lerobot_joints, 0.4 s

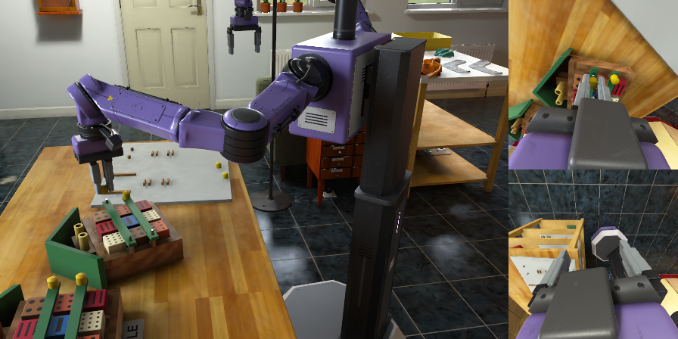R joints 144 36 41 88 100 101 -142, 529 -244 278, 0 0 -100, -62 -79 0, 94. L joints 124 104 66 92 -54 -124 5, 361 623 124, 0 0 -100, -46 -89 0, 15. Torso joints 740. Base. Camera -406 1239 596, 47 -78 -42, -86 -52 0
{"right_j1.pos": 144.2, "right_j2.pos": 36.0, "right_j3.pos": 41.4, "right_j4.pos": 88.3, "right_j5.pos": 100.4, "right_j6.pos": 101.2, "right_j7.pos": -141.8, "right_grip.pos": 100, "left_j1.pos": 124.4, "left_j2.pos": 103.9, "left_j3.pos": 65.8, "left_j4.pos": 92.4, "left_j5.pos": -54.4, "left_j6.pos": -124.0, "left_j7.pos": 5.4, "left_grip.pos": 16, "t1.pos": 739.9, "forward.pos": 0.0, "left.pos": 0.0, "turn_left.pos": 0.0}

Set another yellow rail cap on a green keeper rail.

{"right_j1.pos": 144.2, "right_j2.pos": 36.0, "right_j3.pos": 41.4, "right_j4.pos": 88.3, "right_j5.pos": 100.4, "right_j6.pos": 101.2, "right_j7.pos": -141.8, "right_grip.pos": 100, "left_j1.pos": 124.2, "left_j2.pos": 104.4, "left_j3.pos": 64.8, "left_j4.pos": 92.9, "left_j5.pos": -55.7, "left_j6.pos": -122.1, "left_j7.pos": 4.6, "left_grip.pos": 0, "t1.pos": 739.9, "forward.pos": 0.0, "left.pos": 0.0, "turn_left.pos": 0.0}
